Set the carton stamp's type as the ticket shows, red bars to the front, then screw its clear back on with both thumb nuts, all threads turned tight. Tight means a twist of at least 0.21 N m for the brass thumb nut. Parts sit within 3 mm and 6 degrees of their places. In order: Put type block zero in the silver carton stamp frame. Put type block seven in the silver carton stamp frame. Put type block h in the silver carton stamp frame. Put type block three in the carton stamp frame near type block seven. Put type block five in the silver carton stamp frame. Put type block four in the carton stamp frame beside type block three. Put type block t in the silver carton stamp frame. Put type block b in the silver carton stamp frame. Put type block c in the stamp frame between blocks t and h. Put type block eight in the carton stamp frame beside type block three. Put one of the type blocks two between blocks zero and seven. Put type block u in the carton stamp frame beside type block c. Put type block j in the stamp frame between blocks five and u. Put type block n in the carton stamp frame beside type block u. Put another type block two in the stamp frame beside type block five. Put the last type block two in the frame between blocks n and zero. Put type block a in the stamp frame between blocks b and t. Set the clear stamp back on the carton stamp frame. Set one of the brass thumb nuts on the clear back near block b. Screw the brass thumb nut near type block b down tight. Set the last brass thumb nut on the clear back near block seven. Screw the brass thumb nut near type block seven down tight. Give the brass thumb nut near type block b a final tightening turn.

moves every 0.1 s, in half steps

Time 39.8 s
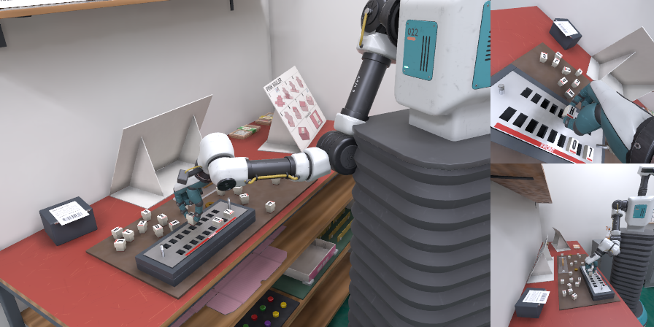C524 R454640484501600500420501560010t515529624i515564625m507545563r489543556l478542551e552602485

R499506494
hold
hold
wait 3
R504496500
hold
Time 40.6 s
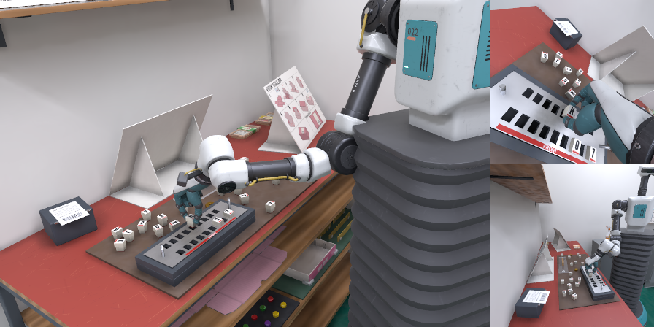C524 R454641484500600500420500560010t515529624i515564625m507545563r489543556l478542551e552602485

R504496500
hold
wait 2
R500498498499502496500
R498498498493502489500
R498500500491502489500
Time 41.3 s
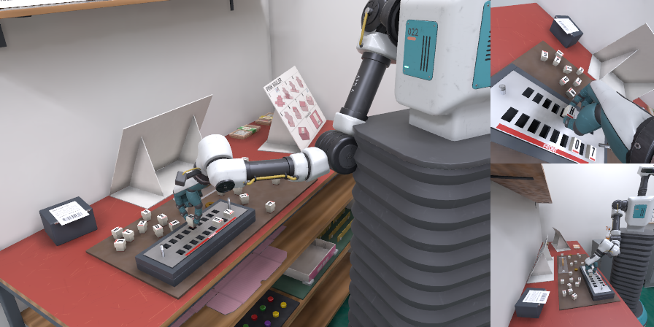C524 R454641484504600498420504561010t515529624i515564625m507545563r489543556l478542551e551601485

R500504500495500493500
R502506500
R502506498
R502506498
R502508498
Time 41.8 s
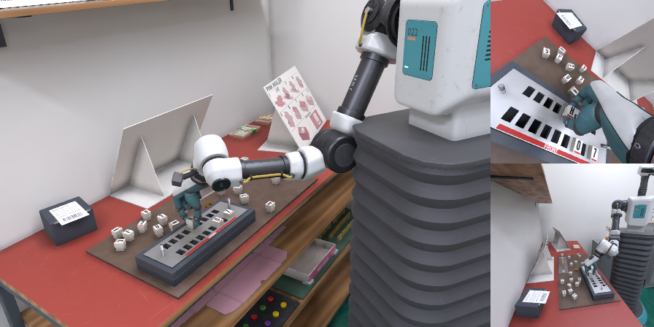C524 R454643484507600496421508560010t515529624i515564625m507545563r489543556l478542551e549601486

R502508498
R502508500
R504506500t501507498i501493498
R502496498t500501500i500501500
R502496498t500498500i500503500
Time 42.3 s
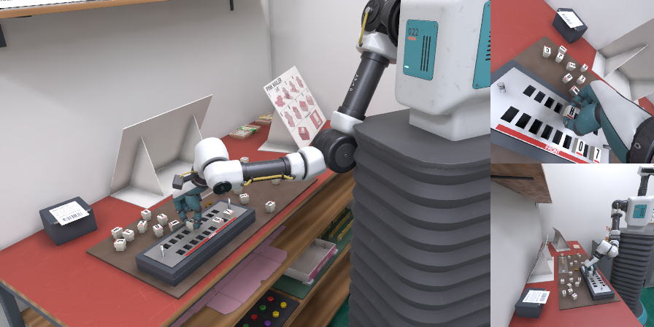C524 R454644484507600496421508560012t515527624i515564625m507545563r489543556l478542551e549601486

Rt500496500i500505500
Rt500496500i500504500
hold
Rt500499500i500503500
R504496499i500503500
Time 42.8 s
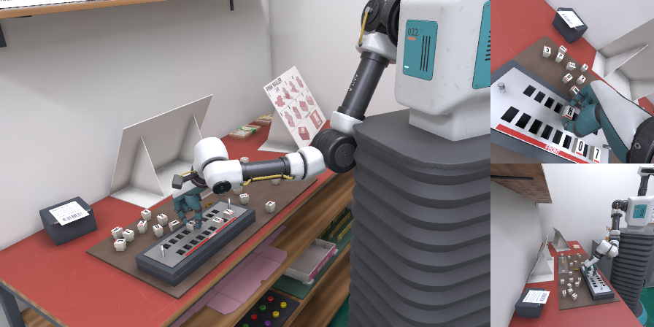C524 R454644484507600496421508560018t515524624i515569625m507545563r489543556l478542551e549601486

R504478499
R504452500t500501500i499500500
R512450518498512504500i499500500m500499504r500498503l500500502
R527472546493532507500m500498507r500498507l500499504
R545494578490552515500m500498508r500500505l501497504
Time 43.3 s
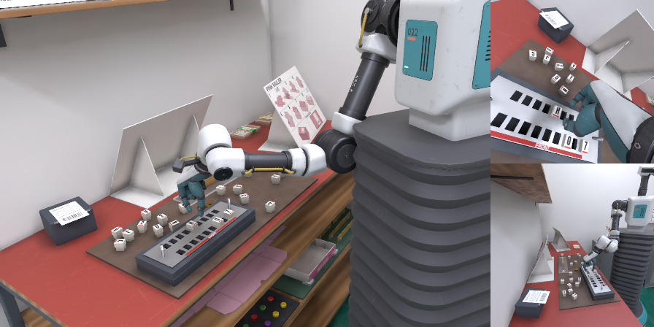C524 R457637490502600492430507571017t515524624i514570625m507543568r490541560l478541554e551602488

R557500604489568521500m500500506r500500503l501498505
R566506615491578525500t500499500m499501504r500500502l500500503
R568508617493582527500i501499500m499500502l500501503
R568508615497582528500m500500502r500500502l501500502
R566510615502582529500i500499500r500500502l501500501
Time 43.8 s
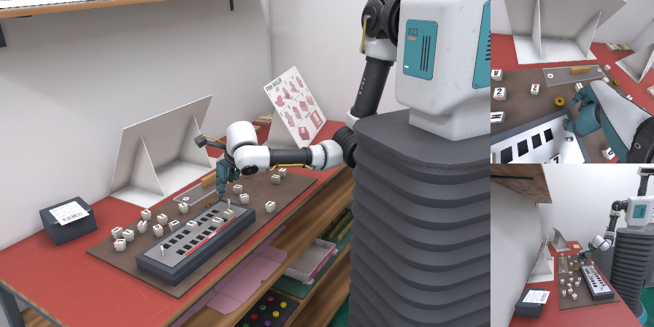C524 R473639520472596494491504600018t515524624i515570625m506543573r490541564l478540559e566608507

R563512611507580527500
R557512604509576525500r500500502l500499501
R546512582510564519500r500499501
R533512557508546513500
R520508533505526507500
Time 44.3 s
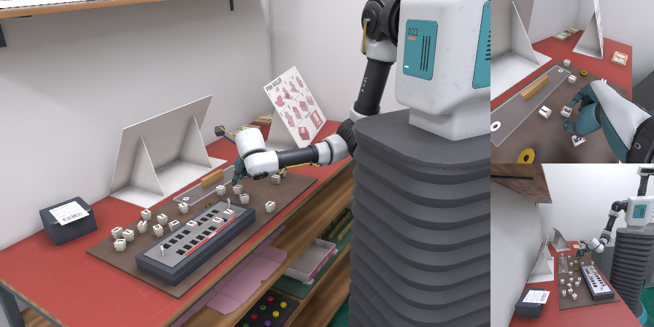C524 R485643543458589520544500590018t515524624i515570625m507543574r490540566l478539560e572607521

R508502513502512502500
hold
R500498498
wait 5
R498496498
hold
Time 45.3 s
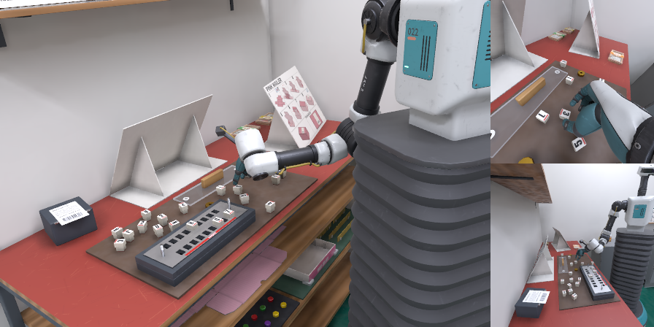C524 R485643544459588522547500588018t515523624i515570625m507543574r490540566l478539560e572607522

hold
R493512507
R486526514
R489532511502498500500
R496532501t500505500i500494500
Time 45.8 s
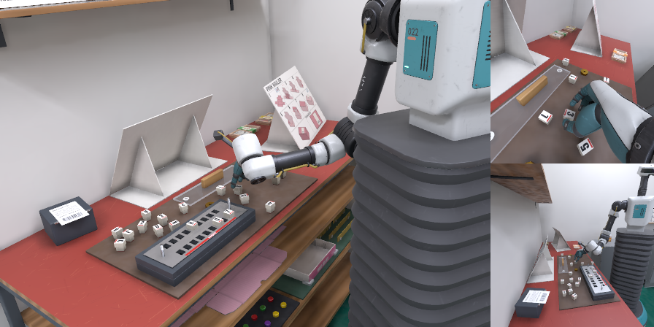C524 R483648546459588522547500588018t515523624i515570625m507543574r490540566l478539560e570607522

R500526498t500502500i500498500
R502514498t500507499i501494499m500500499r500500499l501501499
Rt500504500i500495500m499500500r500500501l501500500
Ri500496500
Rt500502501i500497501m500500501r500500501
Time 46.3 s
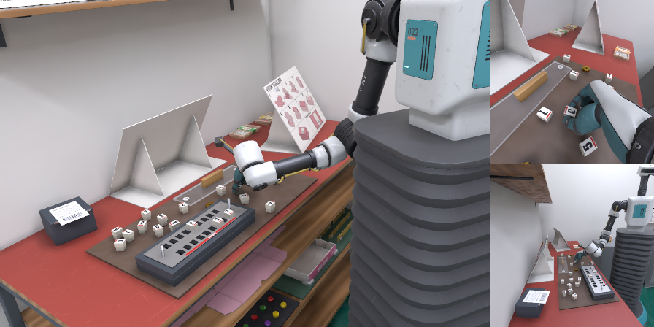C524 R483652546458588522546500589008t515530624i515563625m506543574r490540566l479539560e571607521

Rt500503500i500497500
Rt500502500i500499500
Rt500505498i501494498m500500499r500500499l500500499
Rt501510497i502489496m500500497r500500497l500500498
Rt501513496i502486495l501500497
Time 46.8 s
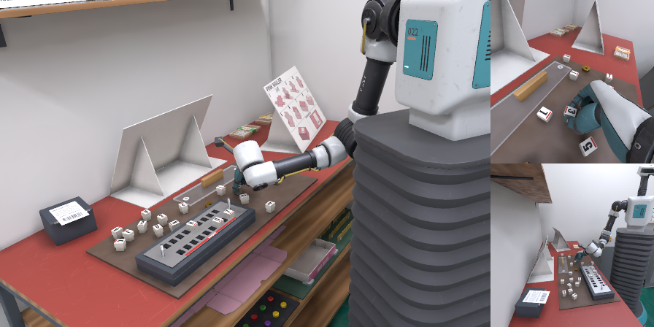C524 R483652546458588522546500589006t515531624i516561625m506543573r490540565l479539559e571607521

Rm500500497r500500497
R500488498t501513496m500500497r500500497l501501497
R500472498m500500497r500500497
R499460492500490500500m500500497r500500497l500500498
R494458483500470500500m500500497r500501497l500500498
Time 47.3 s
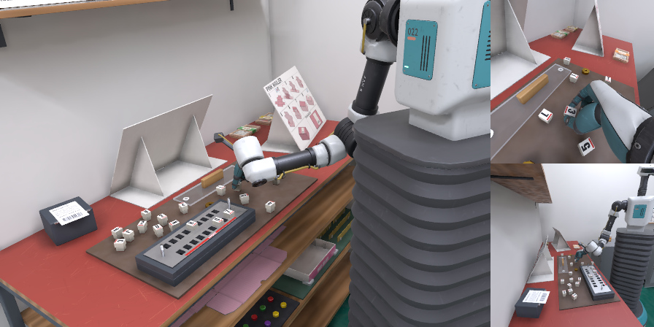C524 R483647545458588521544500590005t515532624i516561625m507544569r490540561l479539555e571607522

R491466473500444500500
R485470462500422500500m500500497r500501497l500501498
R483476456500410500500
R480478453500406500500
R478480453500406500500m500501498r500501499l500501499
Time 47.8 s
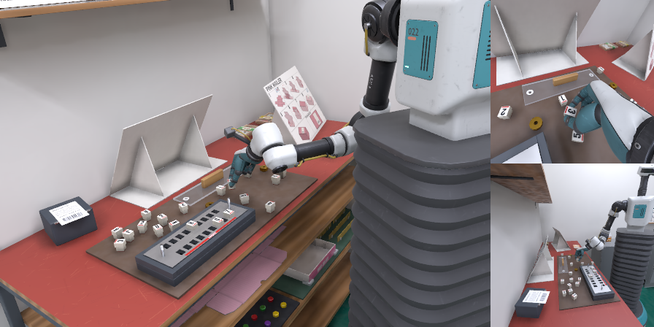C524 R479641535455589491479500598005t515532624i516561625m507544565r490541557l478540552e584604533

R476482451500404502500
R476486449498404502500
R476488449498404500500r499501499l500501499
R476488453498410500500
R475490457498416500500
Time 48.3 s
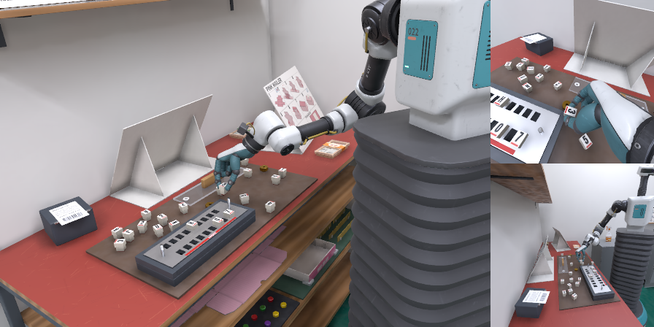C524 R474638522477589460414500550006t515532624i516561625m507545563r490542556l478542551e583593554

R477492459498422500500
R477494459500426500500
R477494459500428500500
R479496461500430500500
R479496459498430500500
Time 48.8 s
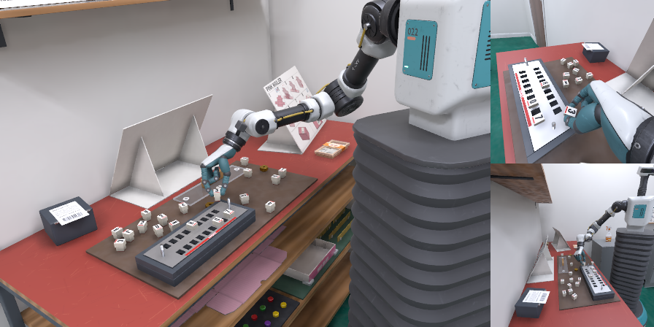C524 R469638511506589454401500486006t515532624i516561625m507545563r489542556l478542551e568587558

R479496457498428500500
R478498453498424500500
R476500449500418500500
R480506453500430500500
R486512464500448500500
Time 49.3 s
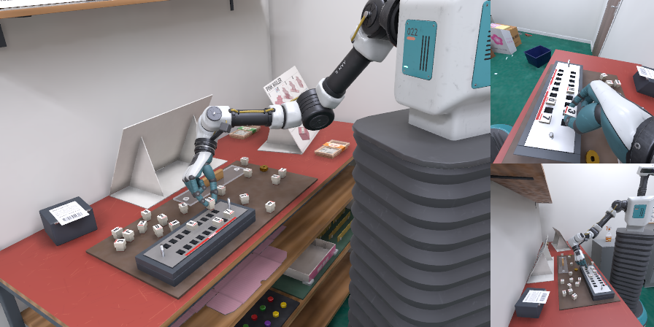C524 R464639501533588467430500429006t515532624i516561625m507545563r489542556l478542551e543590539

R496512481500470500500
R501504492500486500500
hold
hold
hold
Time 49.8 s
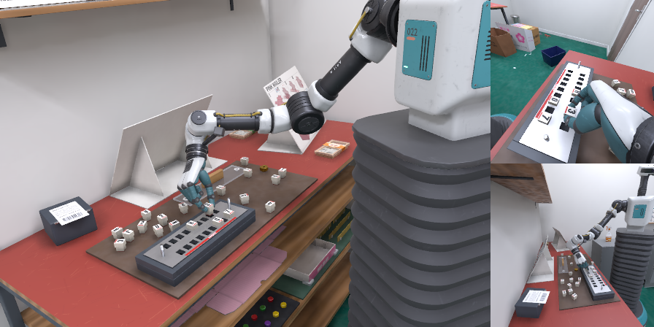C524 R464641499538588472441500419006t515532624i516561625m507545563r489542556l478542551e537590533

hold
hold
R502500498
R506504499500502500500
R506506499
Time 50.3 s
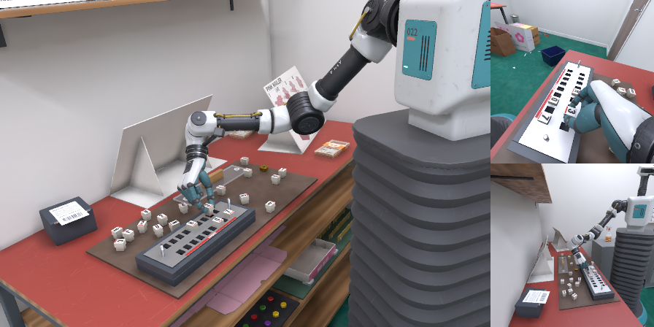C524 R464642498538588472440500420006t515532624i516561625m507545563r489542556l478542551e537590532

R504508499
R502508498
R502506498
R502506498
R502508498t501512497i502489497r500501500
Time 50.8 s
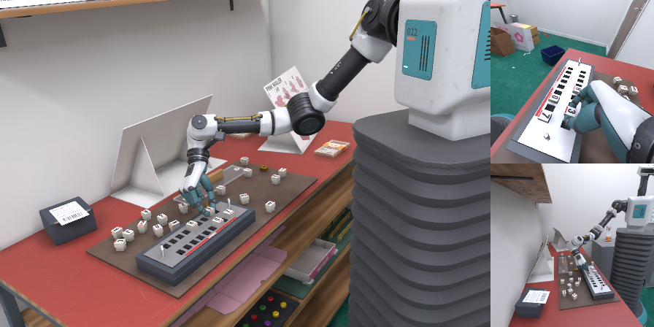C524 R464644498538588471440500420006t515532624i516561625m507545563r489542556l478542551e538590532

Rt501505499i501495499
R502500500t500499500i500501500r500499500
R502496498t500498500i499503500r500499500
R502496498t500497500i499504500
hold
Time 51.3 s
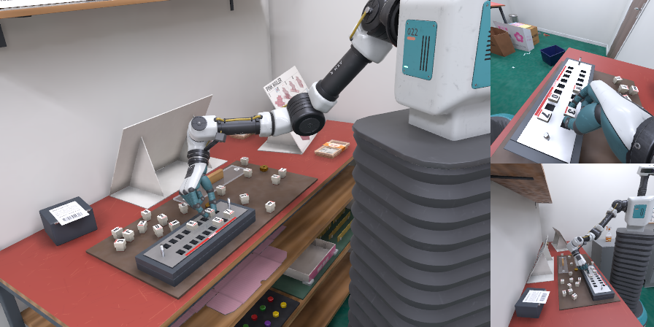C524 R464645498537588471440500420010t515529624i515563625m507545563r490542556l478542551e537590531

Ri500502500m500500502r500500501l500499501
Rt500499500i500502500m500499505r500498503
Rt500499500i500502500m500499504r500499506l501498505
R502488500m499499507r500499504l501499503
R502470500t500499500i500501500r500500503l501499506
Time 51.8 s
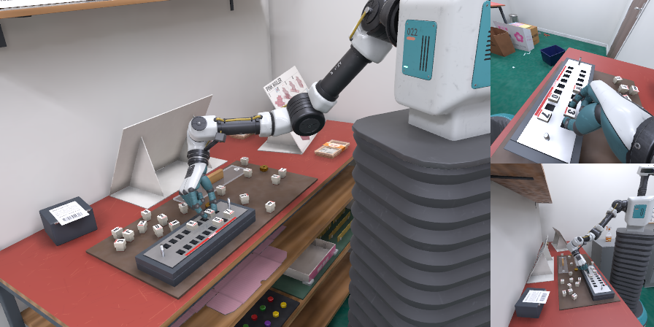C524 R464645498538588471440500420013t515527624i515567625m507543568r490540561l478540555e537590531

R511448509503492504500t500497500i500503500m500500505r500500502
R529432530508472513500t500497500l501499504
R549436557511448524500m500500502r500500502l500500502
R570456583514426536500r500500502
R582484599511414542500r500500502
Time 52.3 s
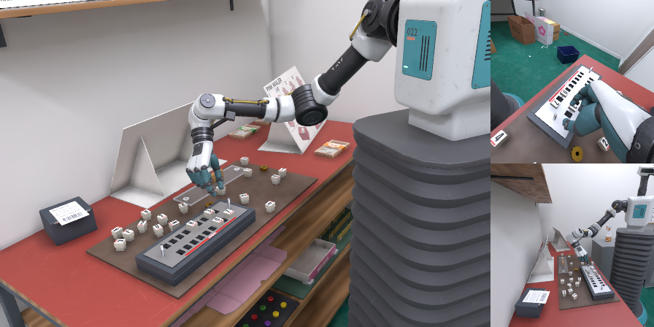C524 R472632510529595490469499405017t515524624i515570625m506543574r490540564l478539559e543586545

R586504602505412543500m500501501r500500502
R574526588499424538500l501500500
R554550567496442530500
R533554540496464518500
R518536520499482508500
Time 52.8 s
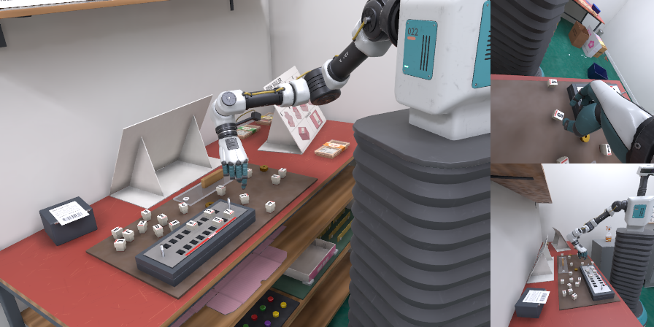C524 R488640530501600500527500404017t515524624i515570625m506544574r490540566l479539560e555578562

R505512505500494502500
R502500500500498500500
hold
hold
hold
R502512496
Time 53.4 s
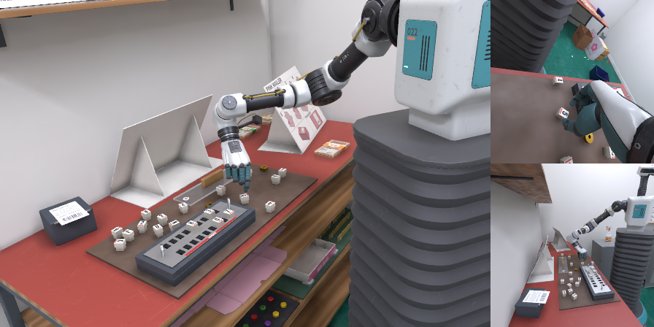C524 R488642531500600499530500405017t515524624i515570625m506544574r490540566l479539560e555579562

R503528494
R503536494
R502534496t500505500i500495500
R502524498t500502500i500498500
R502514498t500506499i500494499m500500498r500500499l500500499
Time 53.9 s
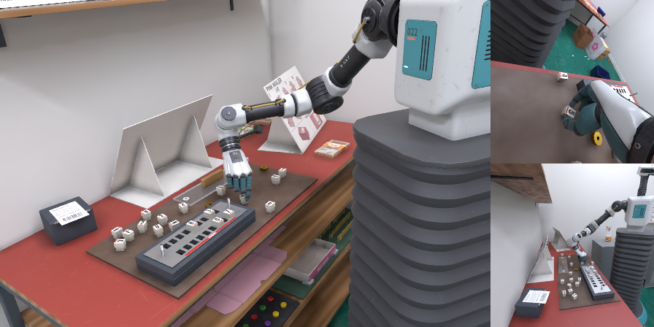C524 R489651530500600499530499404013t515527624i515567625m506544574r490540566l479539560e555584556

R500504498t500504500i500495500m499500500r500500501l500499500
Ri500496500m500500501r500500501
Ri500497501m500500501r500500501
R502498498t500503500i500496500
Rt500502499i500497499r500500499
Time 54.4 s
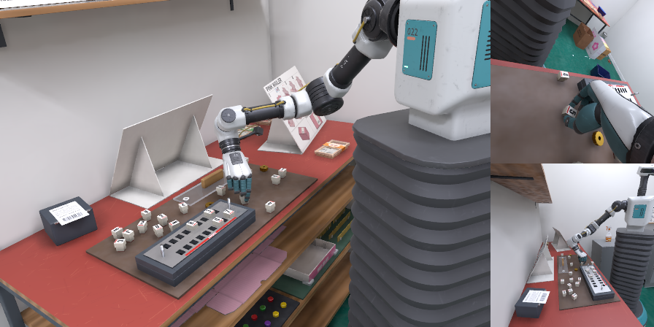C524 R489652530500600499530500405007t515531624i515563626m506544574r490540566l479539560e555585556

Rt500507498i501493497m500500498r500500498l500501498
Rt501512496i502488495m500500497r500500497l501500497
Rt501513496i502488496m500500497r500500497l501501497
Rm500500497r500500497l501501497
R500486498m500500497r500500497
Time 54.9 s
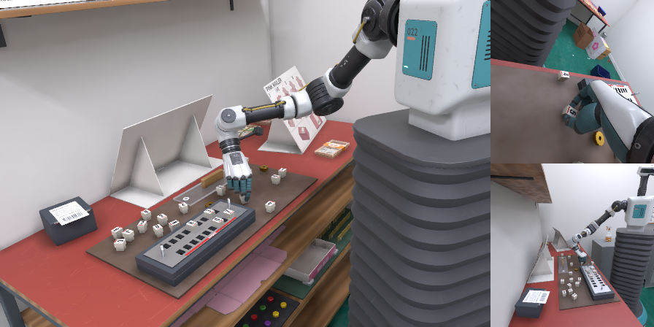C524 R489652530500600500530500404005t515532624i516561625m506544571r490540563l479540556e555585556

R500470498m500500497r500500497l500500498
R494436485500506500500m500500497r500500497l500500498
R483398462500516500500
R468386432500526500500m500500497r500501497l500501498
R457404406500536500500
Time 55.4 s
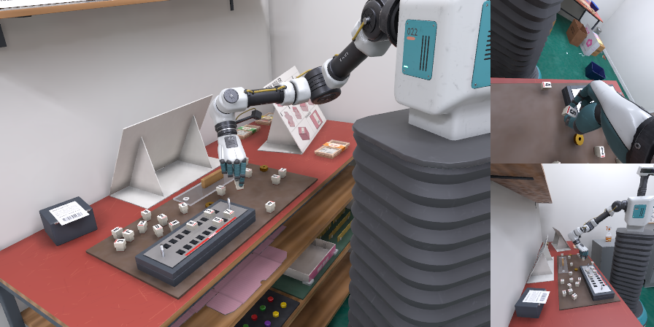C524 R485634523499600500520500402005t515532624i516561625m507544567r490540559l479540553e554577562

R448430389500542500500m500500497l500501498
R444448382500544500500
R442464382498544500500m500501497r500501499l500501499
R444476384500544500500
R446490384500544500500
